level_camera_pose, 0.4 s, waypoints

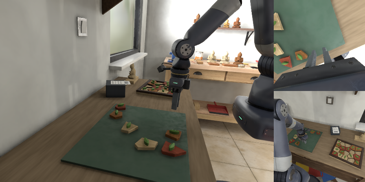R 169 258 645, 0 100 0, 42 0 91, 24. Base. Camera 344, 2 30 95, 100 -5 0
R542565411500600500542500591024 B500500500

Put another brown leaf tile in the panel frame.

R537569385500600500519500598024
